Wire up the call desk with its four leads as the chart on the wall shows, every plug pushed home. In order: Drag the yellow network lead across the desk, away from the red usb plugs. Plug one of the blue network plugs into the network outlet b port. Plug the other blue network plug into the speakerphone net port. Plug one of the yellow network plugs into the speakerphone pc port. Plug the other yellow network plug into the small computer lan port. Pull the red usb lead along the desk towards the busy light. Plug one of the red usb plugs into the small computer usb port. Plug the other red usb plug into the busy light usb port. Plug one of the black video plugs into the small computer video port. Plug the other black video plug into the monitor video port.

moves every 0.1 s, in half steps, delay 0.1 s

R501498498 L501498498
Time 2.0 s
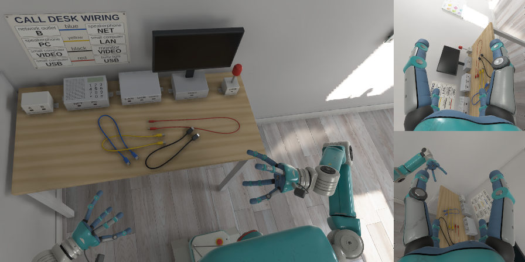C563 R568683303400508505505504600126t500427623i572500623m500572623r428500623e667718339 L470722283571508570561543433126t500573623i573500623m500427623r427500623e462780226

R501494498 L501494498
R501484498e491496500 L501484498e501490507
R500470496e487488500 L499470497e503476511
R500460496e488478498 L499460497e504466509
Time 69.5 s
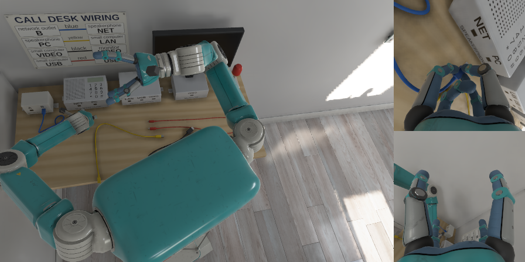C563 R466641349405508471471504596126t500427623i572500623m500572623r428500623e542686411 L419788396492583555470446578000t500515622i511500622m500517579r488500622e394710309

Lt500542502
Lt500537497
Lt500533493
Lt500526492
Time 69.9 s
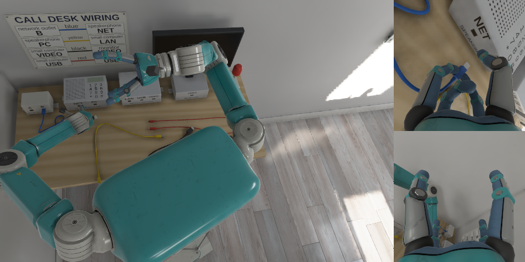C563 R466642349405508471471504596126t500427623i572500623m500572623r428500623e542686411 L419788396492583555470446578026t500556625i511500622m500517579r488500622e394710309

Lt500518494
Lt500513495
Lt500511494
Lt500511494
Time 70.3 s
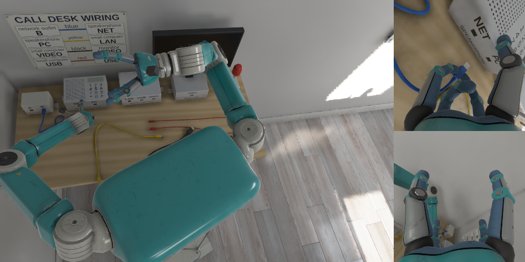C563 R466642349405508471471504596126t500427623i572500623m500572623r428500623e542686411 L419788396492583555470446578053t500583617i511500622m500517579r488500622e394710309

hold
hold
L489498507502498501500
L476496516503496502500
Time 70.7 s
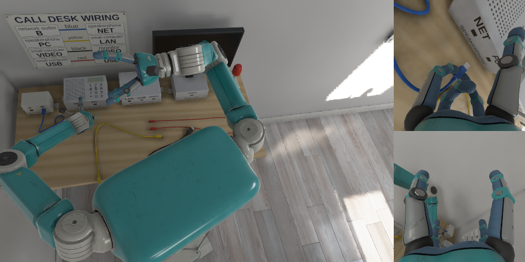C563 R466642349405508471471504596126t500427623i572500623m500572623r428500623e542686411 L418788396492583555470446578063t500594611i511500622m500517579r488500622e394710309

L469496521502496504500
L468496523504496505500
L471496522505496503500
L475496515505496503500
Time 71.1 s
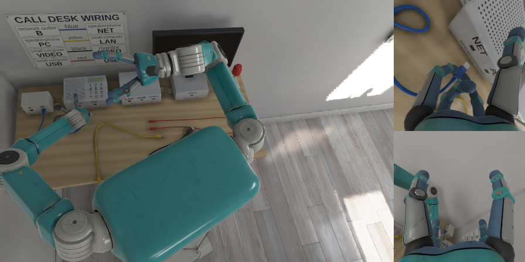C563 R466642349405508471471504596126t500427623i572500623m500572623r428500623e542686411 L412788400489582556469443576064t500594611i511500622m500517579r488500622e395710311

L486496508
hold
hold
L501496498
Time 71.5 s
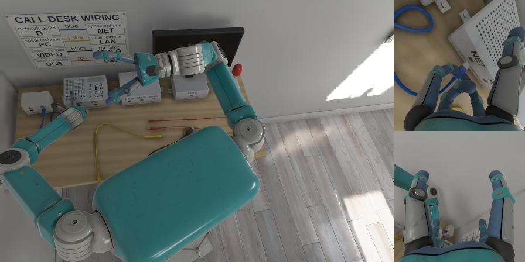C563 R466642349405508471471504596126t500427623i572500623m500572623r428500623e542686411 L409788403487580558468441574063t500594611i511500622m500517579r488500622e395711311

L500496500
L499498506498502499500e506490510
L497498512497504501500
L497498512497504501500
L499498506
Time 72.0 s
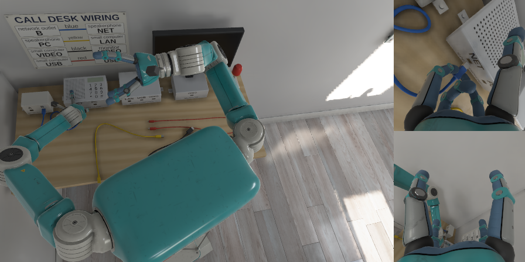C563 R466641349405508471471504596126t500427623i572500623m500572623r428500623e542686411 L408788404487581557470442575063t500594611i511500622m500517579r488500622e397710313

L498496503
L498494503
hold
L500496504
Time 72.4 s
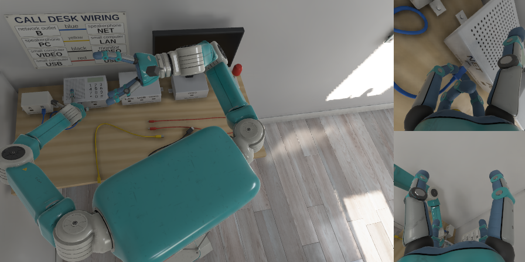C563 R466641349405508471471504596126t500427623i572500623m500572623r428500623e542686411 L408788405488581557470443576063t500594611i511500622m500517579r489500622e397710314

L500498507
L500496507
hold
hold
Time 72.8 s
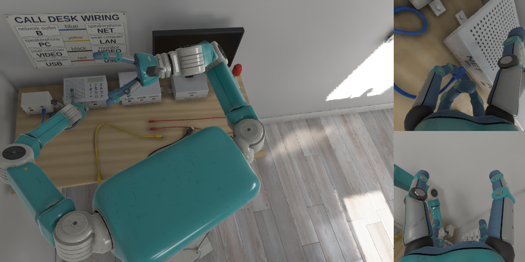C563 R466641349405508471471504596126t500427623i572500623m500572623r428500623e542686411 L408788406488582557470443576063t500594611i511500622m500517579r489500622e398710314

hold
L502496501
L503498495
L503500490
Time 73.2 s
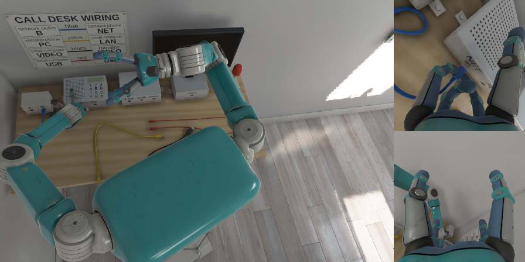C563 R466641349405508471471504596126t500427623i572500623m500572623r428500623e542686411 L408788406488582557470443576063t500594611i511500622m500517579r489500622e397709314

L503498488
L502496489
hold
hold
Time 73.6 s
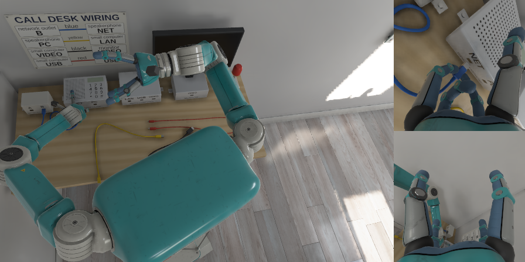C563 R466641349405508471471504596126t500427623i572500623m500572623r428500623e542686411 L408788404488581557470442576063t500594611i511500622m500517579r489500622e396710313

hold
L502498504501496503500
L502500508500494504500
L502502508
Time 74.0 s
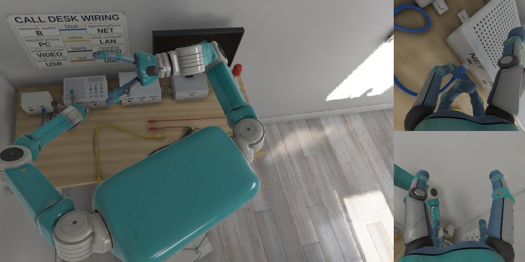C563 R466642349405508471471504596126t500427623i572500623m500572623r428500623e542686411 L408788404486581557469442575063t500594611i511500622m500517579r489500622e397710313

L501498505
L501496503
L498494503
hold
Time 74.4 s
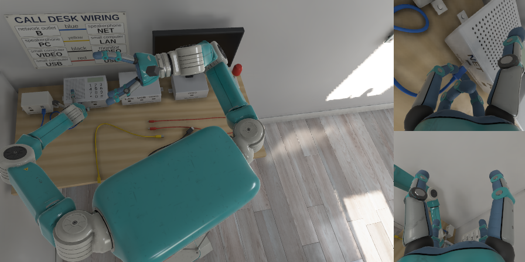C563 R466641349405508471471504596126t500427623i572500623m500572623r428500623e542686411 L408789405485581556469442575063t500594611i511500622m500517579r489500622e398711314

L500496504
L499496506
L499496509
hold
hold
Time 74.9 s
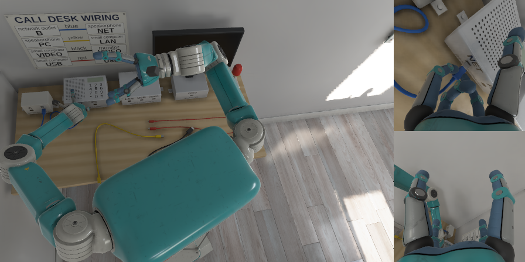C563 R466641349405508471471504596126t500427623i572500623m500572623r428500623e542686411 L408789406485581556469442576063t500594611i511500622m500517579r489500621e399711315

L499496502
L500496496
L503498490
L504498486
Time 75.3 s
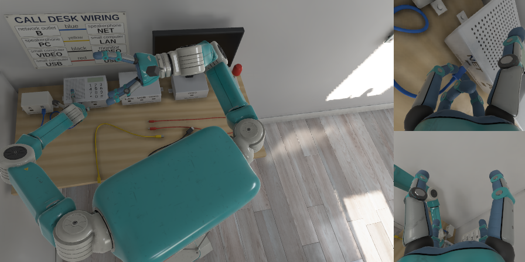C563 R466642349405508471471504596126t500427623i572500623m500572623r428500623e542686411 L408789406485581556469442576063t500594611i511500623m500517579r489500622e398711314

hold
hold
hold
L496494502499502502500
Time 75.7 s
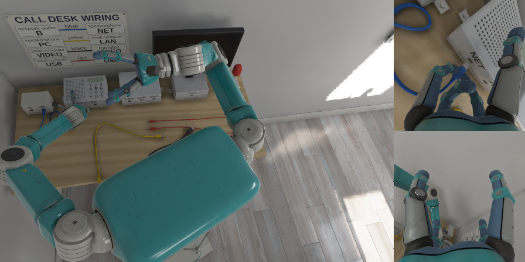C563 R466641349405508471471504596126t500427623i572500623m500572623r428500623e542686411 L409789404485581556469442575063t500594611i511500623m500517579r489500622e397711313

L494492506
L498492508
L501496505
L501494503
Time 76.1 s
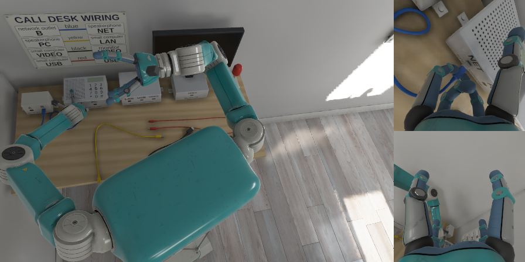C563 R466642349405508471471504596126t500427623i572500623m500572623r428500623e542686411 L408788405485581556470442576063t500594611i511500623m500517579r489500622e398710314

L499494502
L499494502
L499498502
L498498503
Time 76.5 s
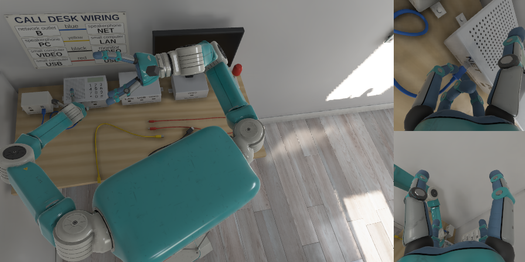C563 R466642349405508471471504596126t500427623i572500623m500572623r428500623e542686411 L408788406485581556470442576063t500594611i511500623m500517579r489500622e398710315

L500496504
hold
hold
L499496509
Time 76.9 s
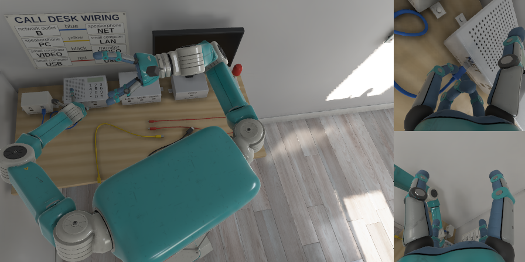C563 R466641349405508471471504596126t500427623i572500623m500572623r428500623e542686411 L408788406485582556470442576063t500594611i511500623m500517579r489500622e398710315

L499494513
L499494513
hold
hold
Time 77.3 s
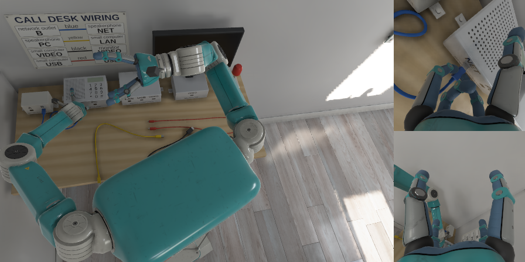C563 R466641349405508471471504596126t500427623i572500623m500572623r428500623e542686411 L408788407485582556470443576063t500594611i511500623m500517579r489500621e399710316

hold
L500496500
L502496492
L504498486
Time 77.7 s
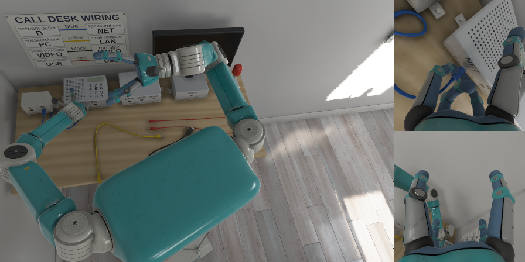C563 R466641349405508471471504596126t500427623i572500623m500572623r428500623e542686411 L408788406485581556470442576063t500594611i511500623m500517579r489500621e399710315

L503498479
Le492494493
hold
hold
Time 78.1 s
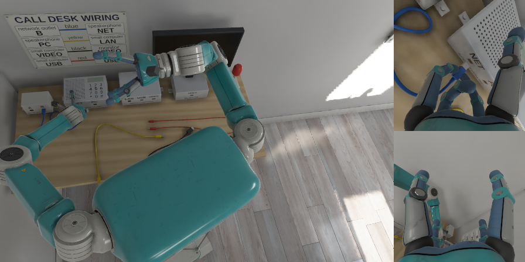C563 R466641349405508471471504596126t500427623i572500623m500572623r428500623e542686411 L408788404485581556470442576063t500594611i511500623m500517579r489500621e397710313

hold
L503502502500502500500
L507506509501502498500
L504506509
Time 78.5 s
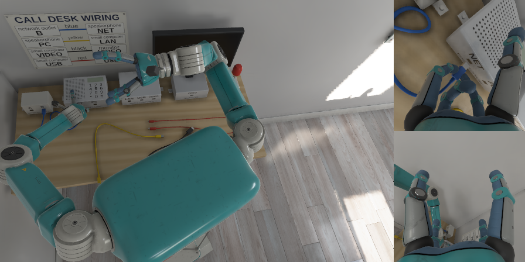C563 R466641349405508471471504596126t500427623i572500623m500572623r428500623e542686411 L408789404486581556471442576063t500594611i511500623m500517579r489500621e397710314

L500500507
L500496504
L499494502
L501494503
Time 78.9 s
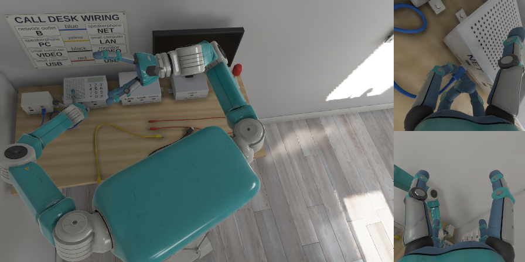C563 R466641349405508471471504596126t500427623i572500623m500572623r428500623e542686411 L409789406486581557470442576063t500594611i511500623m500517579r489500621e398711315

L500496504
hold
L500496507
hold
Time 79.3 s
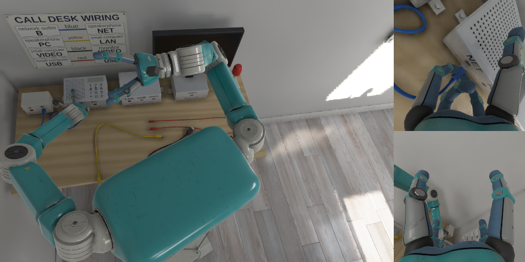C563 R466641349405508471471504596126t500427623i572500623m500572623r428500623e542686411 L408789406486581556470442576063t500594611i511500623m500517579r489500621e399711315

hold
L500496500
L501496494
L503498490
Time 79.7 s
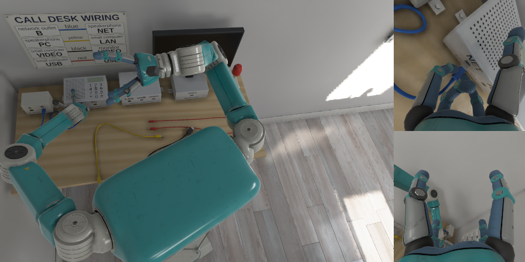C563 R466641349405508471471504596126t500427623i572500623m500572623r428500623e542686411 L408789406486581557471442576063t500594611i511500623m500517579r490500621e399710315

L504498486
hold
L501498494
hold
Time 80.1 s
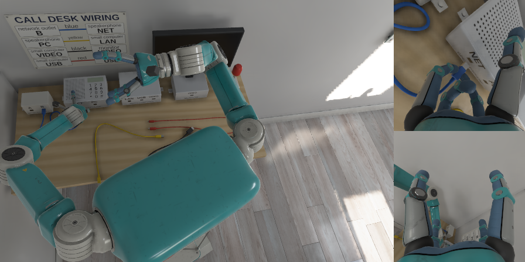C563 R466641349405508471471504596126t500427623i572500623m500572623r428500623e542686411 L409789404486581557471442576063t500594611i511500623m500517579r490500621e397711314

hold
L496488502
L493482508502500501500
L495486509
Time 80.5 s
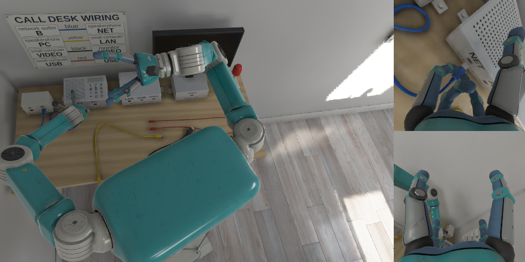C563 R466642349405508471471504596126t500427623i572500623m500572623r428500623e542686411 L408788405486581557471442576063t500594611i511500623m500517579r490500621e397710313

L497492505
L500494504
L500494504
hold
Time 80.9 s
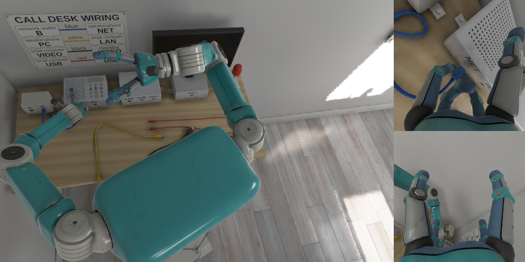C563 R466641349405508471471504596126t500427623i572500623m500572623r428500623e542686411 L407787406486581557471442576063t500594611i511500623m500517579r490500621e397710314

L500496504
L500498507
L499498509
hold
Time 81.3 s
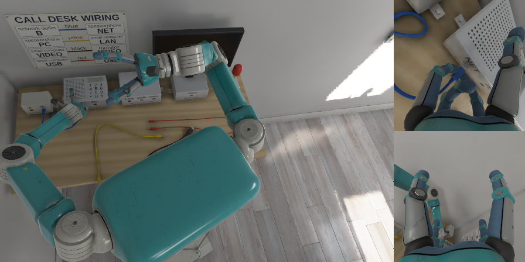C563 R466641349405508471471504596126t500427623i572500623m500572623r428500623e542686411 L407787406486581557471442576063t500594611i512500623m500517579r490500621e398710314

hold
L502496501
L503496495
L503498490
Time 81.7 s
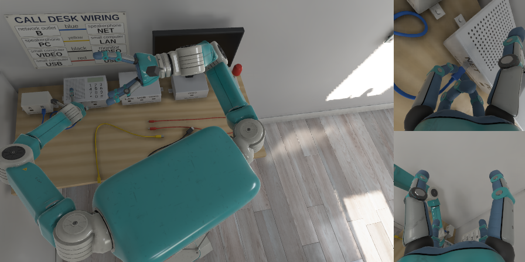C563 R466641349405508471471504596126t500427623i572500623m500572623r428500623e542686411 L407787406486581557471441576063t500594611i512500623m500517579r490500621e397710314

L503498488
L502496489
hold
hold
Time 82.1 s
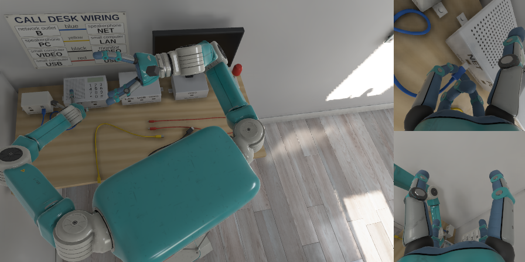C563 R466641349405508471471504596126t500427623i572500623m500572623r428500623e542686411 L408787404486581557471441575063t500594611i512500623m500517579r490500621e396710313

hold
L502502504498498499500
L504504509497498498500
L504502509
L503500506
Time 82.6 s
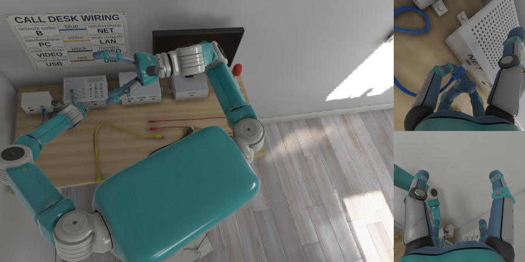C563 R466642349405508471471504596126t500427623i572500623m500572623r428500623e542686411 L408788405486582556469443576063t500594611i512500623m500517579r490500621e397710314

L499496502
L499494502
L498494503
L500498504
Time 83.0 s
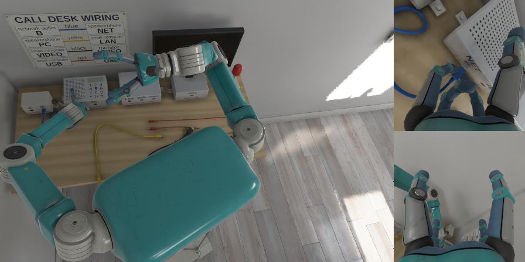C563 R466641349405508471471504596126t500427623i572500623m500572623r428500623e542686411 L408788406486582556469443576063t500594611i512500623m500517579r490500621e398710315

L500498507e507494509
L500496507
hold
hold
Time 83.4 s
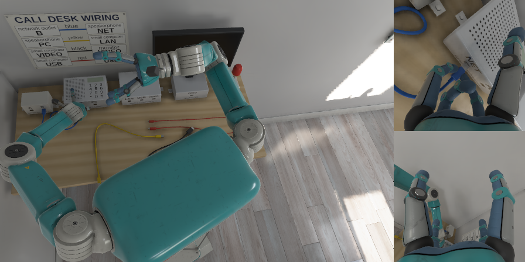C563 R466641349405508471471504596126t500427623i572500623m500572623r428500623e542686411 L408788406486582555469443576063t500594611i512500623m500517579r490500620e399709316

L500496500
L503496495
L503498490
L503498488
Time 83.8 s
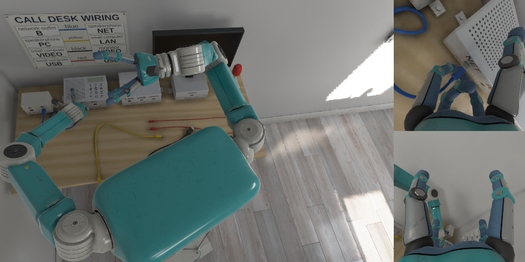C563 R466642349405508471471504596126t500427623i572500623m500572623r428500623e542686411 L408788406486582556470443576063t500594611i512500623m500517579r490500621e398709315

L502498489
hold
hold
hold
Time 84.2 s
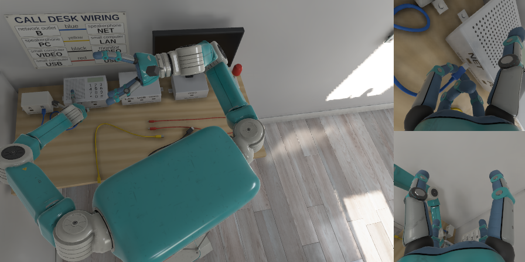C563 R466642349405508471471504596126t500427623i572500623m500572623r428500623e542686411 L409788404486582556470443576063t500594611i512500623m500517579r490500621e397709314

L500496500498498508500
L498494503498496515500
L500494507499496513500
L500496504
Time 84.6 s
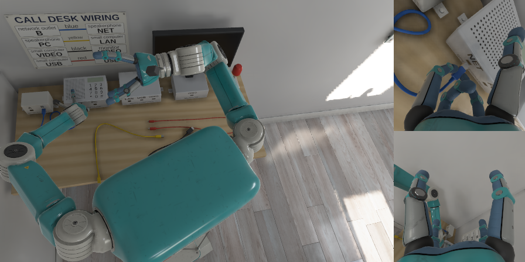C563 R466642349405508471471504596126t500427623i572500623m500572623r428500623e542686411 L408788405480581555472442576063t500594611i512500623m500517579r490500621e398709315

L500496504501500503500
L500496504499500502500
hold
L501496503
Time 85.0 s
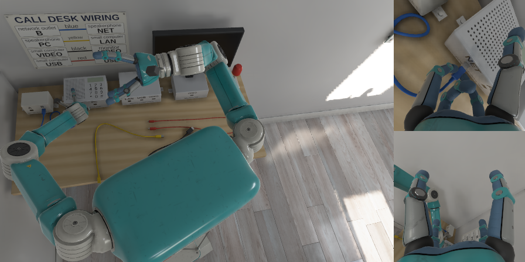C563 R466642349405508471471504596126t500427623i572500623m500572623r428500623e542686411 L408788406478581554473441576063t500594611i512500623m500517579r490500621e400709317

L499496502
L498496503
hold
hold
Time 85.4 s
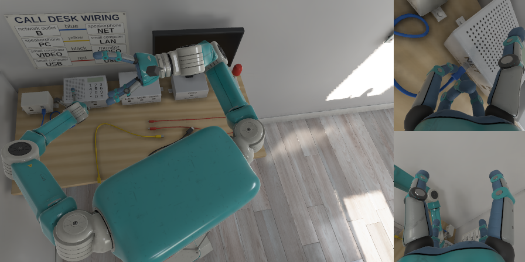C563 R466641349405508471471504596126t500427623i572500623m500572623r428500623e542686411 L408788407478581554473442577063t500594611i512500623m500517579r490500621e400709317

L501496503498500511500
L502496504497500517500
L500496504502500501500
L497496505505500484500
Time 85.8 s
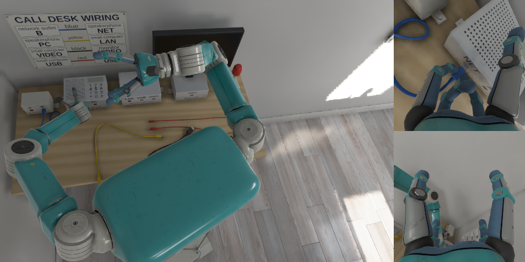C563 R466641349405508471471504596126t500427623i572500623m500572623r428500623e542686411 L408788407473580553477441577063t500594611i512500623m500517579r490500621e402709319

L496496502505500484500
L498496503
L500496504500500504500
L500496504498500511500
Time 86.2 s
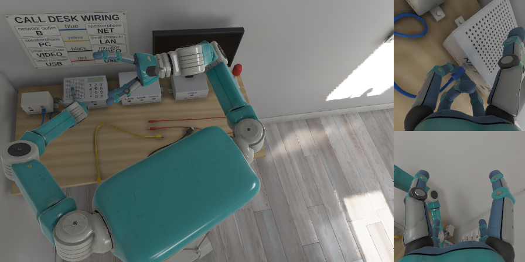C563 R466641349405508471471504596126t500427623i572500623m500572623r428500623e542686411 L408788407479581555472442576063t500594611i512500623m500517579r490500621e400710317

L499496506500500504500
L500496504501498498500
L498496503502498497500
L499496502501500498500
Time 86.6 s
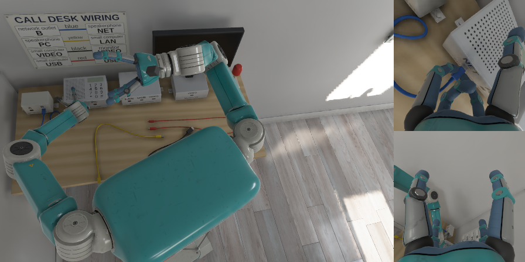C563 R466641349405508471471504596126t500427623i572500623m500572623r428500623e542686411 L408788408477581554473441576063t500594611i512500623m500517579r490500621e401710318

hold
hold
Li497500497r502500497
Li511500499r489500499
hold
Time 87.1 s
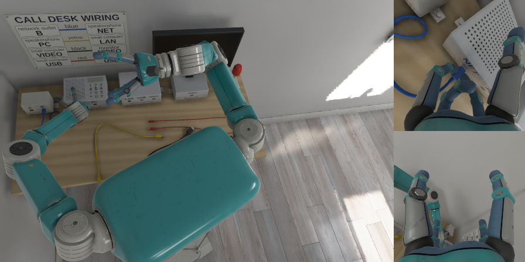C563 R466641349405508471471504596126t500427623i572500623m500572623r428500623e542686411 L408788408477581554472442576063t500594611i513500623m500517579r489500621e401710318

Li511500498r489500498
L503496499i505500501r491500501
Li500500501r497500502
Li498500502r501500504
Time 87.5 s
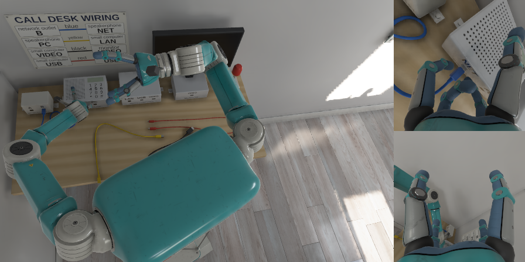C563 R466642349405508471471504596126t500427623i572500623m500572623r428500623e542686411 L408787408477581554473441576063t500594611i523500622m500517579r478500620e401710318

Li497500501
hold
hold
Lr501500500
hold
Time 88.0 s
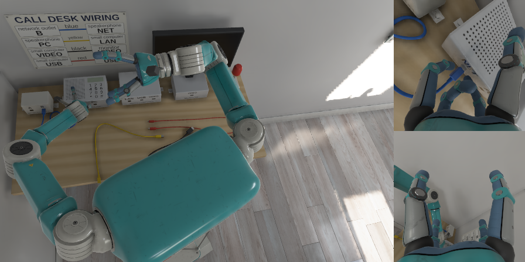C563 R466642349405508471471504596126t500427623i572500623m500572623r428500623e542686411 L408788408477581554473441576063t500594611i520500623m500517579r480500623e401710318

L500498496500502500500
L503500488501510498500
L503500479499518497500
L501500475499520497500
L503500479499518497500
